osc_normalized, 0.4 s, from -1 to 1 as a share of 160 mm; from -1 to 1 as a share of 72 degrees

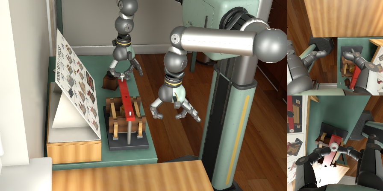R 432 -75 191, 0 0 -100, -99 -14 0, 16, tips 0 -20 129, 23 89 140, 0 13 131, -23 79 145. L 413 307 222, 0 0 -100, 93 -36 0, 41, tips 0 30 129, 23 -102 129, 0 -29 131, -23 -100 131. Base. Camera 1033 1304 1078, -38 -74 -55, -91 42 6

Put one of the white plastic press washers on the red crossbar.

[-0.004, -0.013, 0.000, 0.000, 0.000, 0.000, 0.99, 0.000, 0.000, 0.000, 0.000, 0.000, 0.000, 0.000, 0.000, 0.000, 0.000, 0.000, 0.000, 0.000, 0.000, 0.000, 0.000, 0.000, 0.000, 0.34, 0.000, 0.000, 0.000, 0.000, 0.000, 0.000, 0.000, 0.000, 0.000, 0.000, 0.000, 0.000, 0.000, 0.000, 0.000]
